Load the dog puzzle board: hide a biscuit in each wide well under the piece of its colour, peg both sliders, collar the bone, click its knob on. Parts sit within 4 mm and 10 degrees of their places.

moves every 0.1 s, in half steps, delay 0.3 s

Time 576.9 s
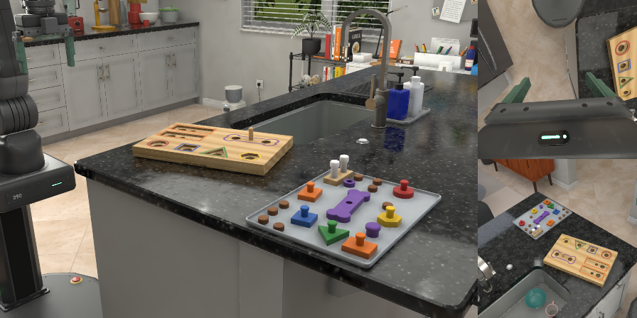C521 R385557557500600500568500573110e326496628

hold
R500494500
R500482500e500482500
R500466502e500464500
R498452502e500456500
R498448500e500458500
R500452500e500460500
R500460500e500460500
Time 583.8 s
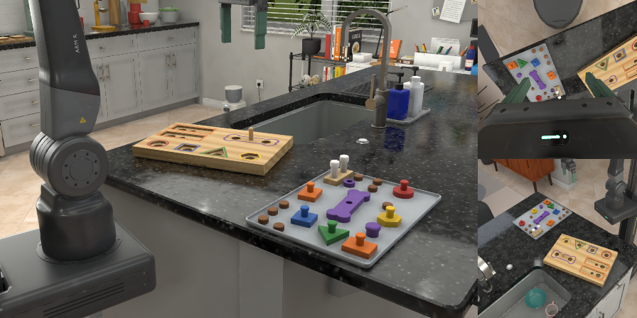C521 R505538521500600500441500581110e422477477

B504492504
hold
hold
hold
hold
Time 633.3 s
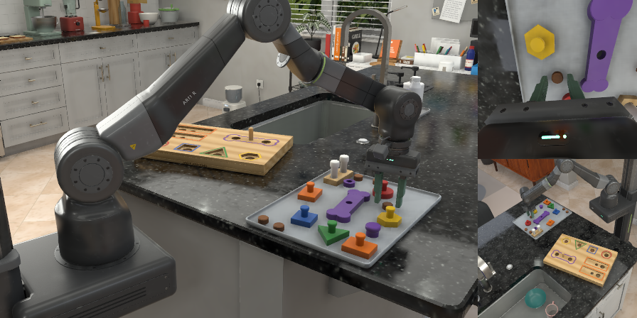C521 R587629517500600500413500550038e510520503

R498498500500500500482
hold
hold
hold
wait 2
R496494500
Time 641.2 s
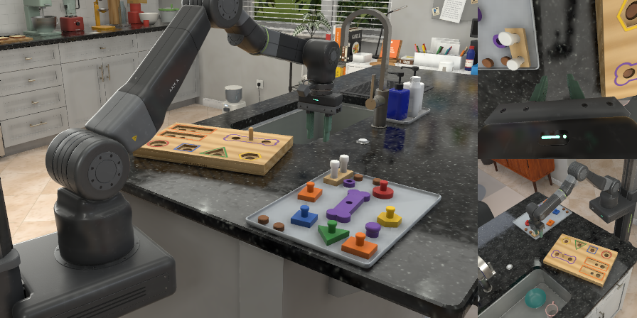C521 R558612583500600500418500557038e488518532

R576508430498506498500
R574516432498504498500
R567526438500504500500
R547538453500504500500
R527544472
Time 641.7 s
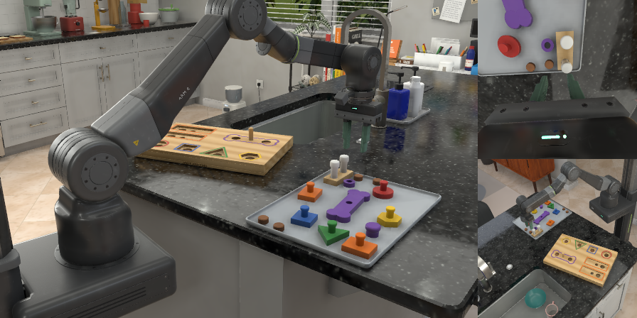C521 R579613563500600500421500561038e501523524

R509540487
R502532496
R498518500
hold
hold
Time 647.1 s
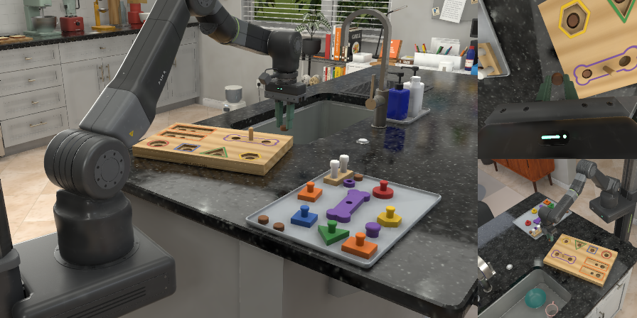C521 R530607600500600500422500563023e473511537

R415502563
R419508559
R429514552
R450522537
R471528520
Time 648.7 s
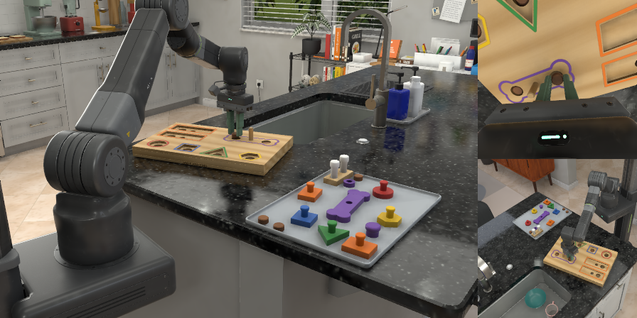C521 R497621626500600500422500563023e457521553

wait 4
R500502496
R500506496
R500508496
R500508498
R500506498500500500510
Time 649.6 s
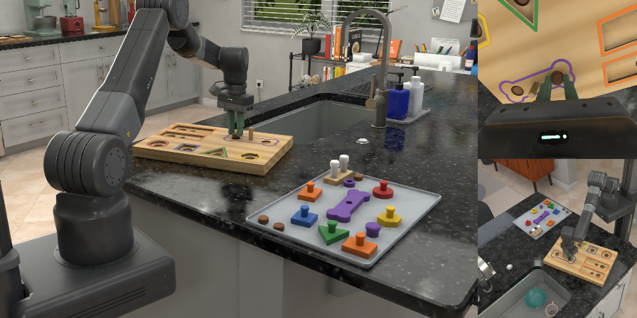C521 R498622625500600500422500563023e457521553

R500502498500500500507
hold
hold
hold
hold
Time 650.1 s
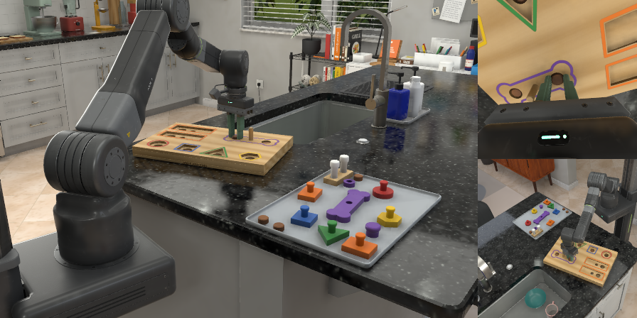C521 R498624626500600500422500563023e457522554

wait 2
R500476496
R500454496
R500446494
R501452488500500500508
R508462462
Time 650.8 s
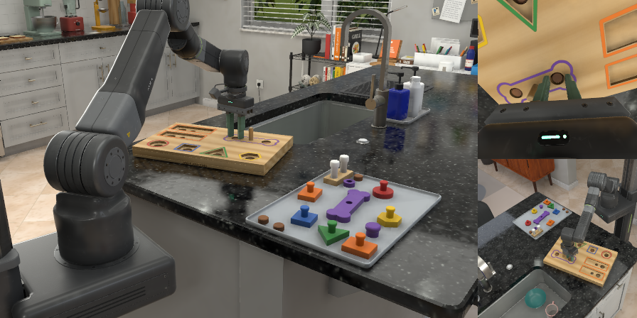C521 R498622625500600500422500563030e457521553

R512470433
R517478409
R518486397
R520492391
R520496391
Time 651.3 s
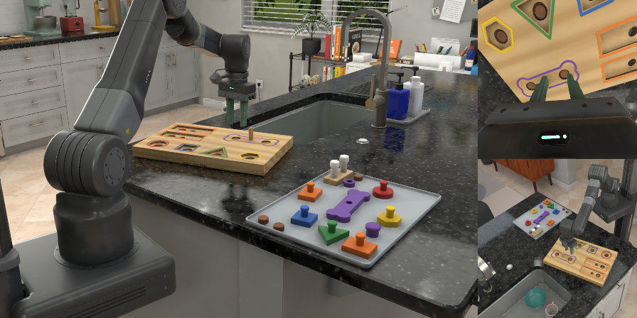C521 R499611618500600500422500563038e457512546

R520498391
R520498391
R520498391
R520498391
R520498391
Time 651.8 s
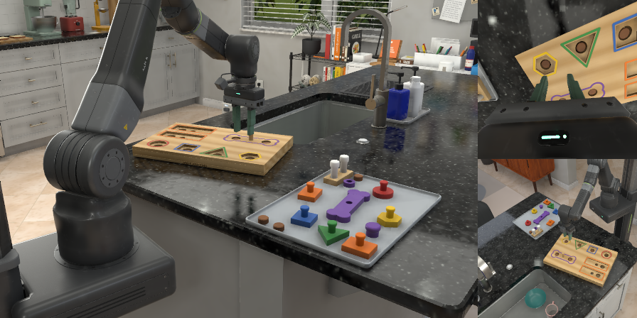C521 R504609589500600500422500563038e458498528

R520498391
R520498391
R520498391
R520498391
R518500391
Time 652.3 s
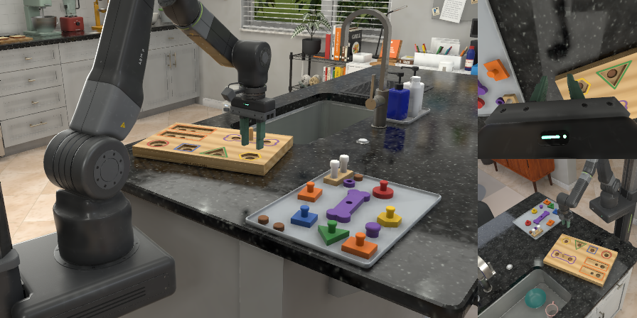C521 R510609559500600500422500563038e458489512

R518500391
R520498393
R520502393
R520508393
R520518395
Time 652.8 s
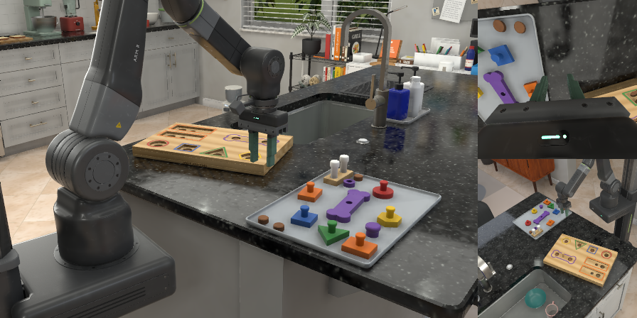C521 R515609529500600500422499563038e459485497

R519530401
R515548417
R513560437
R508554464
R501542486
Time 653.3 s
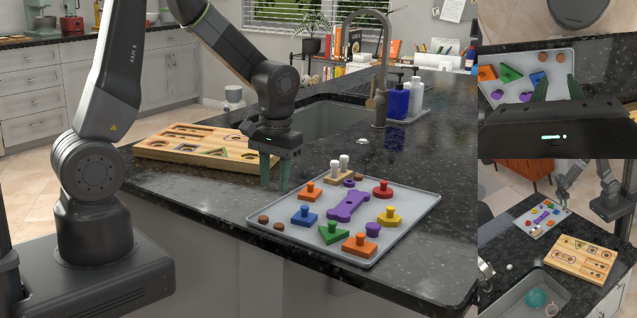C521 R521613500500600501422499563038e463484488

R498522496
hold
hold
hold
hold
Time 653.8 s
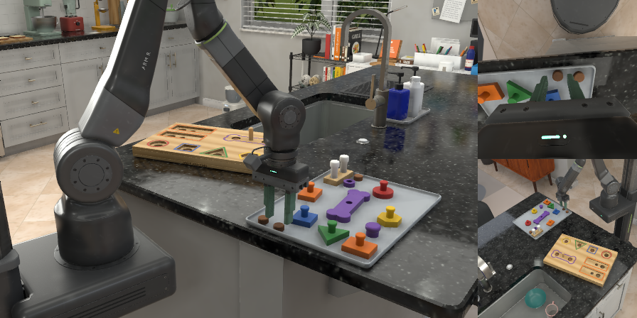C521 R522626491499600500422500563038e474488489

hold
R498500502
hold
R498500502
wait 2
R498504500
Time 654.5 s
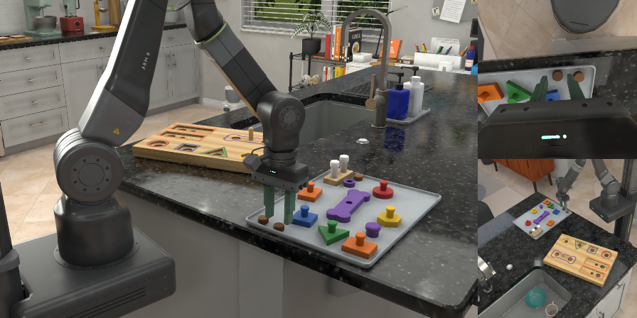C521 R522626491500600500422500563038e474488489

R498510500
R500516500
R500516500
R498512500
R498508498
hold
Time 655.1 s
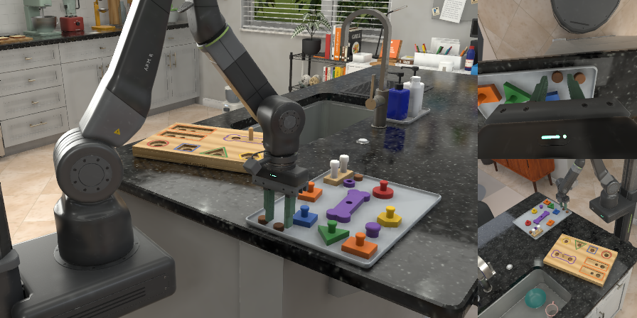C521 R522629491500600500422500563038e476489490

R498500500
R498498500500500500482
hold
hold
hold
hold
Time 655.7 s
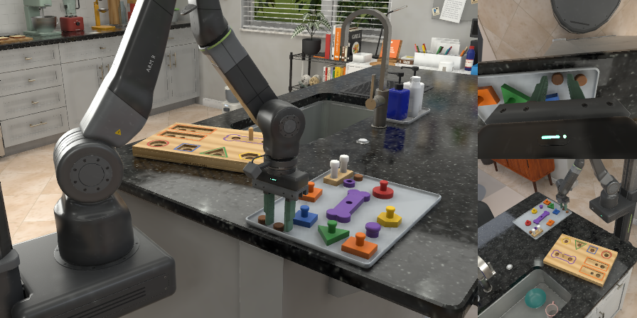C521 R522630491500600500422500563038e478490490

hold
R498498500500500500496
R498494500
R498486500
R498478500
R498472500
R498476500
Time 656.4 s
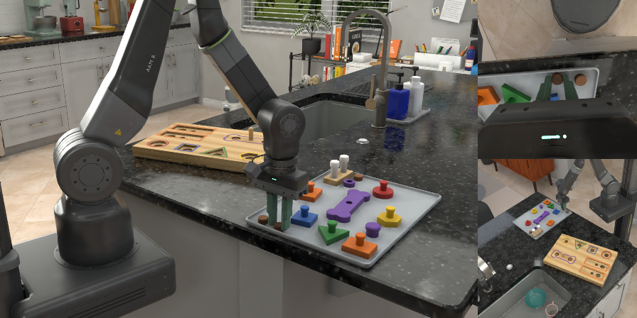C521 R522630491500600500422500563023e477490490

R498482500
hold
hold
hold
R491484511
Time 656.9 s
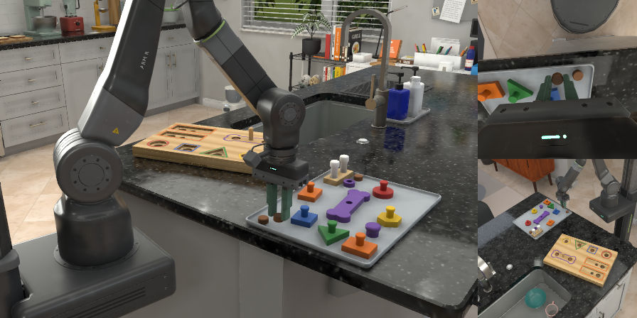C521 R522624491500600500422500563023e472487488

R481470525
R463468550
R448476571
R441484583
R437492588
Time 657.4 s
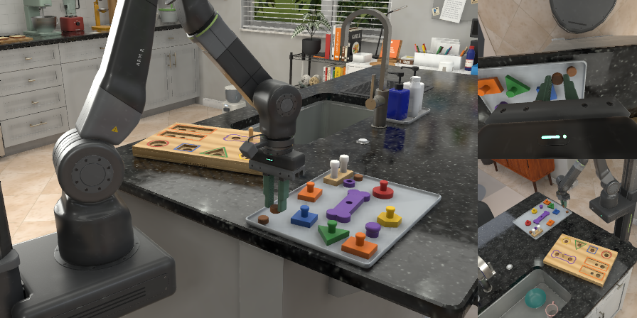C521 R520620495500600500422500563023e468486488

R435496590
R435498590
R437498590
R437500590
R437500590
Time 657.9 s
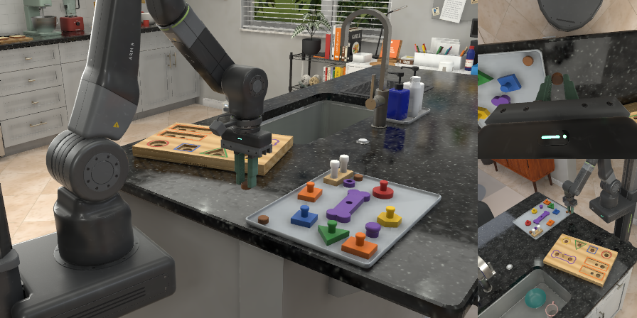C521 R503617519500600499422501563023e456483494

R435500590
R437500590
R437500590
R437500590
R437500588
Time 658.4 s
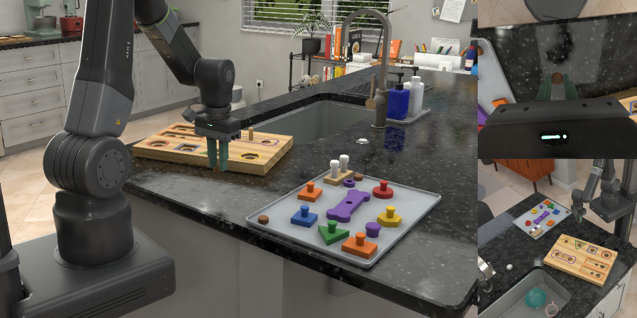C521 R486616544500600499422501563023e448484503

R437500590
R437500590
R437500590
R439500588
R439500588
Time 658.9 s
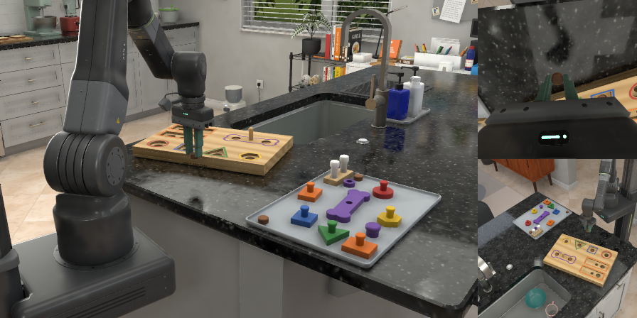C521 R469616569500600499422501563023e441487515

R439500588
R437502588
R439506586
R442510579
R450516571
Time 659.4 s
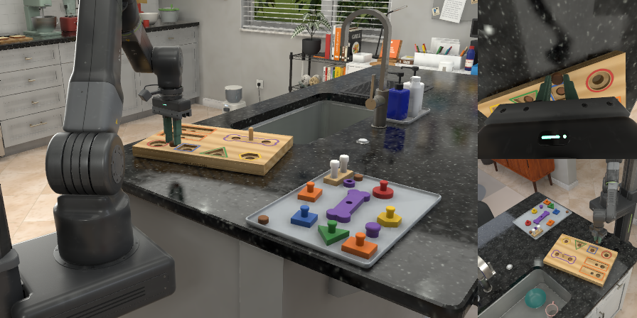C521 R452617594500600499422500563023e434494528

R467522548
R481522527
R493512510
hold
hold
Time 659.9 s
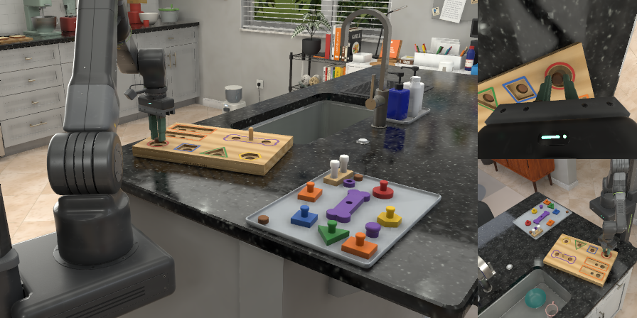C521 R439622613500600499422500563023e427504541

hold
hold
hold
R502498494
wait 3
R500500498
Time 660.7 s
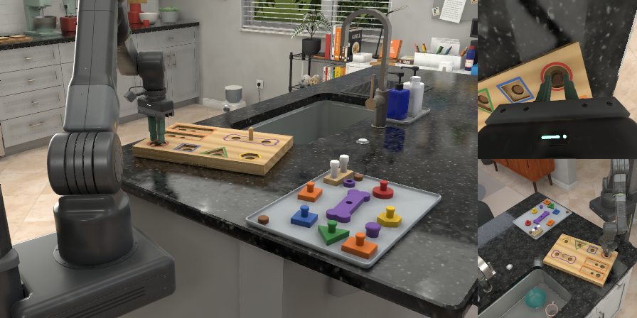C521 R439623613500600500422500563023e426505543

R500504498
R500504498
R502504498500500500510
R502502496500500500507
hold
hold
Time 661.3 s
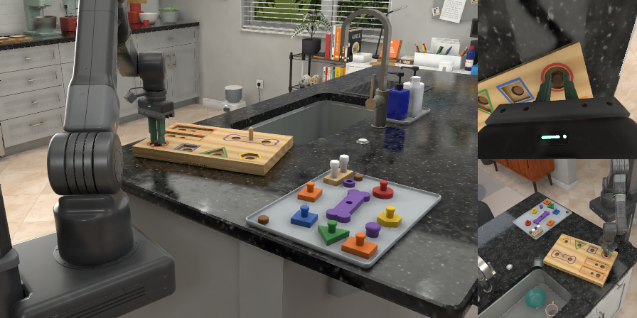C521 R439623613500600500422500563023e426505543

hold
hold
hold
hold
R505480490
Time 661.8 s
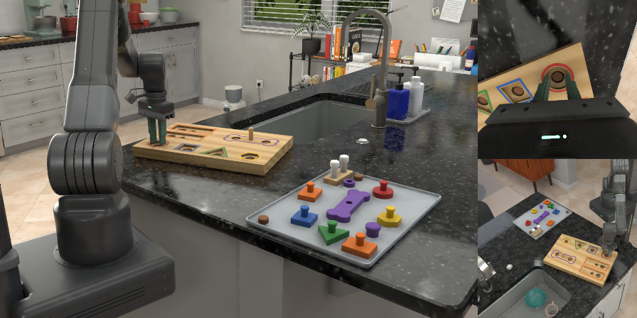C521 R439624613500600500422500563030e427505543

R515466475
R533464448
R550472425
R557482413
R561490408
R563494406
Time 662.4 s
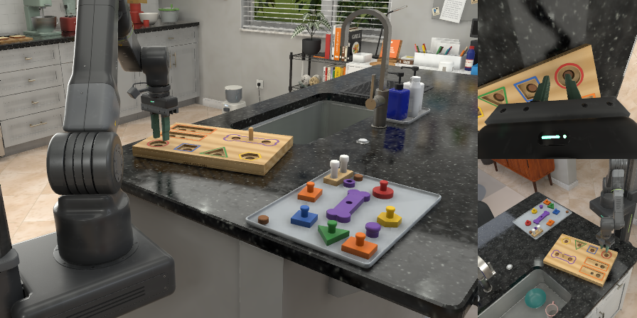C521 R444618605500600500422500563030e428500538

R563496406
R561498406
R561498406
R563498406
R563500406
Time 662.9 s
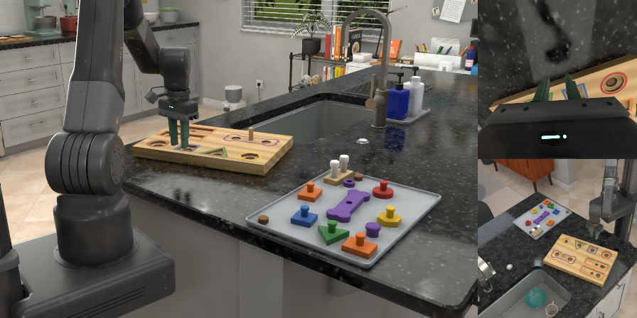C521 R461616580499600500422499563030e436491523

R563500406
R563498406
R563498406
R563500406
R563500406
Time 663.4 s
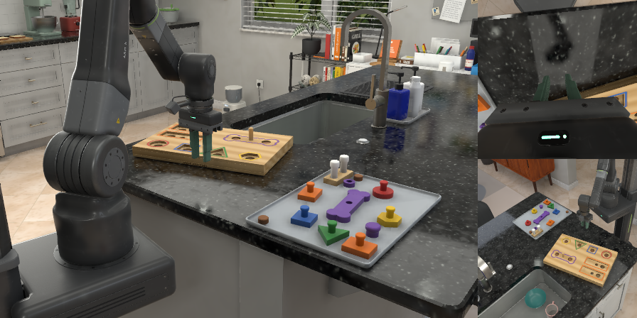C521 R478616554499600500422499563030e443485509

R563500406
R563500406
R563500406
R563504408
R561512410
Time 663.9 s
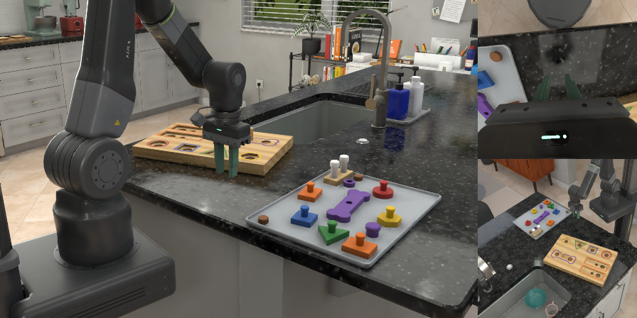C521 R495616529499600500422499563030e450483498

R557524417
R552532427
R533534452
R517532477
R506520494
